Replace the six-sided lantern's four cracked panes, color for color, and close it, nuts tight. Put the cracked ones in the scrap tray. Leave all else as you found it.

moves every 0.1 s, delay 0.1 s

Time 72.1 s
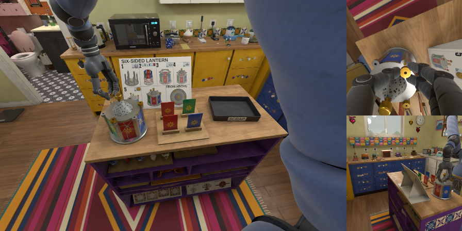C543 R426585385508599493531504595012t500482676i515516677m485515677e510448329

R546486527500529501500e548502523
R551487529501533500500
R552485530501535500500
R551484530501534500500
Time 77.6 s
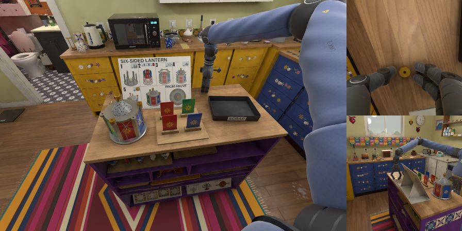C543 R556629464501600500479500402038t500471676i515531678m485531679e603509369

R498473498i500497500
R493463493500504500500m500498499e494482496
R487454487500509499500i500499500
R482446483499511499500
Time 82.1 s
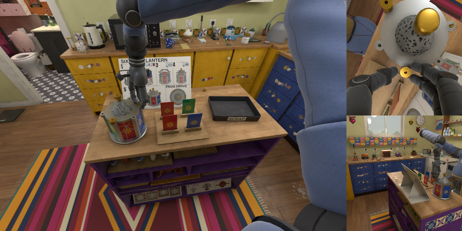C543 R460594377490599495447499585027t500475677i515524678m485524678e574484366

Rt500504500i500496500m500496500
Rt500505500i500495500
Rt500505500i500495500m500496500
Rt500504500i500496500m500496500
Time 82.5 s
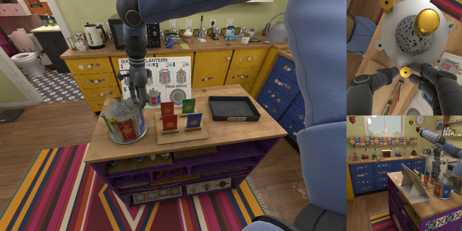C543 R460594377490599495447499585020t500478677i515521678m485521678e574484366

Rt500503499i500498499m500498499
Rt500508497i500494498m500494498
Rm500495498
Rt500508497i500494498
R499498499501497500500t500508497i500494498m500494498e500497498
R499498499503481501500i500493498e500494496
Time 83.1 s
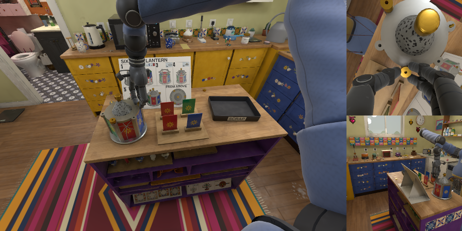C543 R460594377490599495446499584013t500482676i515518677m485518677e574484366

R500498499504463501500t500509497
R500498500504455501500e498490495
R500499500504454502500t500509496i500493497m500493498
R499499500505454502500t500511496i500492497m500492498e497489494
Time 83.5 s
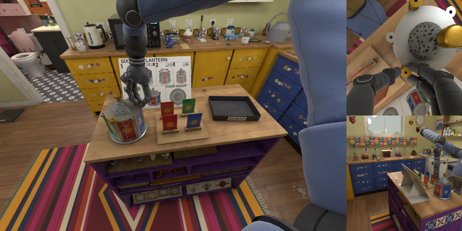C543 R460594377491599495410493543012t500482676i515517677m485517677e574479363

R499498500505453502500t500510497m500493498
R498498500505453502500t500509497i500493498e495487493
R498498500505453502500i500494498
R498499500505452502500t500507497m500494498e494487492
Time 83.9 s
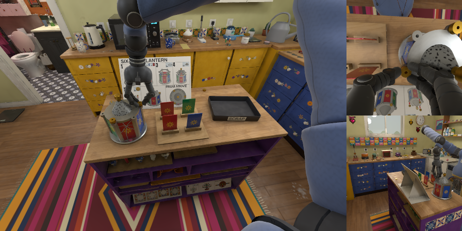C543 R460594378491599495405490472012t500483676i515517677m485517678e571473360

R498499500505452502500i500495498m500495498
R498498499506452502500t500506498i500496499
R498499499505452502500m500496498e493488492
R498499499505452502500m500495498
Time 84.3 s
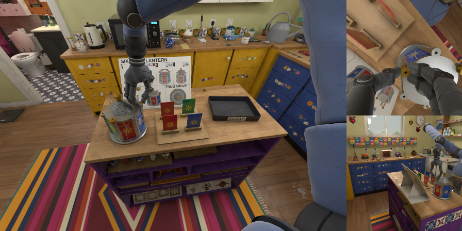C543 R460594378491599496450492414012t500482676i515516677m485517678e568466356

R498499498505452502500e493488491
R498499498505452502500
R498498498505452502500
R498498498505452502500t500506498i500497500m500496499e492487490
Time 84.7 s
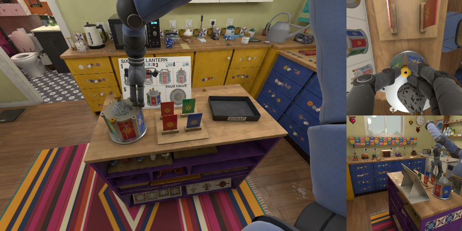C543 R459594378491599496522498402012t500482676i515516677m485517677e565461351

R498499498505453502500i500498500m500497499
R498499497505452502500e491488490
R499499497505452502500t500505498
R499499497505452502500i500498499m500498499
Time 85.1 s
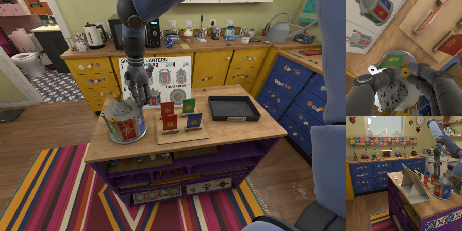C543 R459594378491599496582505443012t500482676i515517678m485517678e560454346

R499499497505452502500t500504498e491488489
R499499497505453502500
R499498498505452502500t500506498e490489488
R500499498505452502500t500508498i500495499m500496499
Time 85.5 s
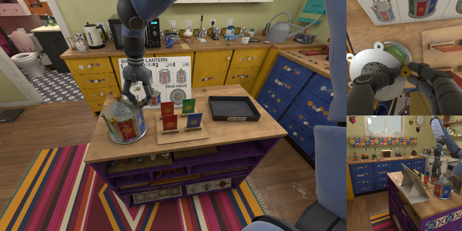C543 R459594378490599496599510514013t500482676i515517678m485517677e556448340

R500499498505452502500t500509497i500494498e490489489
R500499498505452502500t500508497
R500499498505452502500t500506498i500496499m500497499e488490489
R501499499505453502500t500505498
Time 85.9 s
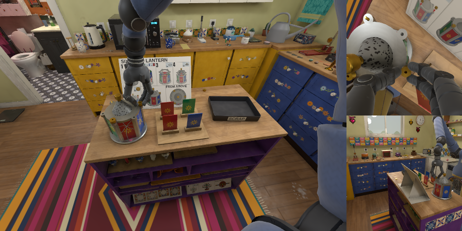C543 R459594377490599496562509578012t500482676i515517678m485517677e550443334

R500499499505455502500t500504498i500497499m500498499
R500499499503471501500m500499500e491496493
hold
R499499499500498500500
